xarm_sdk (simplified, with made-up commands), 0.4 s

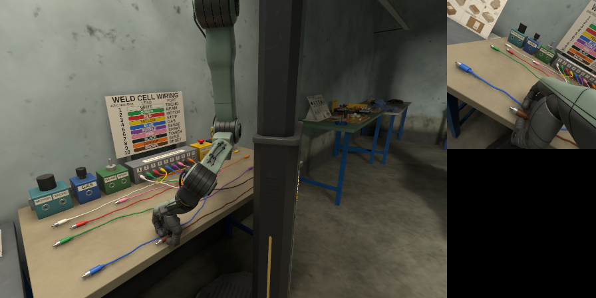R 178 230 -2, 6 13 -99, 92 -40 0, 11, tips 22 35 128, 24 78 129, 8 53 90, -13 48 80. Base. Camera -198 664 458, 36 -88 -30, -93 -37 -3
arm.set_servo_cartesian([178.0, 230.5, -1.7, 179.8, -8.2, 66.4])
arm.set_gripper_position(85)
arm.move_thumb(22.2, 34.7, 128.4)
arm.move_index(23.7, 77.8, 128.9)
arm.move_middle(7.8, 52.7, 89.7)
arm.move_ring(-13.3, 48.1, 79.6)
base.move(0.0, 0.0, 0.0)

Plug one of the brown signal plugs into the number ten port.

arm.set_servo_cartesian([177.2, 230.5, -4.6, 180.1, -8.0, 66.5])
arm.set_gripper_position(46)
arm.move_thumb(22.2, 39.7, 128.4)
arm.move_index(23.5, 78.6, 130.3)
arm.move_middle(8.0, 52.7, 89.4)
arm.move_ring(-13.3, 48.1, 79.7)
base.move(-0.1, 0.0, 0.0)
